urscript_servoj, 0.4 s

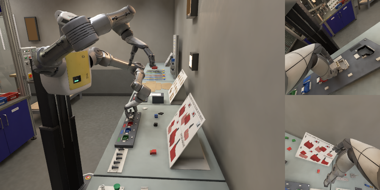R joints 101 47 -59 107 -104 99 -101, 541 -23 1334, 0 0 -100, 100 0 0, 104, tips 9 -10 133, 25 112 135, 7 113 135, -11 113 131. L joints 45 57 -71 124 97 -83 -95, 364 216 898, 0 0 -100, 97 25 0, 11, tips 15 -31 134, 16 -69 135, 7 -49 67, -11 -47 60. Torso joints 851. Base. Camera 878 -979 1475, -31 90 -30, 95 32 -3
servoj([1.7545, 0.8222, -1.0298, 1.8649, -1.8188, 1.7224, -1.7702]) # right
rq_move(0) # right
set_thumb([0.009, -0.010, 0.133]) # right
set_index([0.025, 0.112, 0.135]) # right
set_middle([0.007, 0.113, 0.135]) # right
set_ring([-0.011, 0.113, 0.131]) # right
servoj([0.7869, 1.0017, -1.2348, 2.1700, 1.6946, -1.4549, -1.6586]) # left
rq_move(228) # left
set_thumb([0.015, -0.031, 0.134]) # left
set_index([0.016, -0.069, 0.135]) # left
set_middle([0.007, -0.049, 0.067]) # left
set_ring([-0.011, -0.047, 0.060]) # left
set_torso([0.851])
set_base([0.000, 0.000, 0.0000])

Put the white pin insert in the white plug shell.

servoj([0.7762, 0.9927, -1.2427, 2.1548, 1.6770, -1.4490, -1.6697]) # left
rq_move(255) # left
set_thumb([0.017, -0.052, 0.127]) # left
set_index([0.020, -0.049, 0.128]) # left
set_middle([0.007, -0.049, 0.068]) # left
set_ring([-0.011, -0.046, 0.060]) # left
set_base([0.000, 0.000, 0.0004])
